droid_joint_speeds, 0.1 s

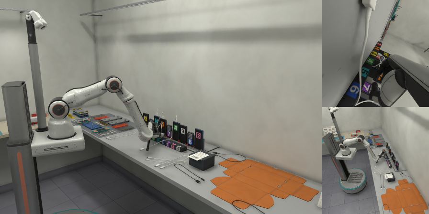R joints 4 63 93 -43 -80 -36, 788 167 849, 92 29 -25, -30 95 1, 4, tips 24 49 154, 25 86 157, 9 62 105, -14 58 91, -31 57 82. Torso joints 577. Base. Camera 106 -1652 1538, 34 91 -24, 94 -35 -1

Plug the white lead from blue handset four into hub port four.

[0.01, -0.06, 0.08, 0.00, -0.02, -0.01, 0.97, 0.000, 0.000, 0.000, 0.000, 0.000, 0.000, 0.000, 0.000, 0.000, 0.000, 0.000, 0.000, 0.008, 0.000, 0.011, 0.000, 0.000, 0.000, 0.00]
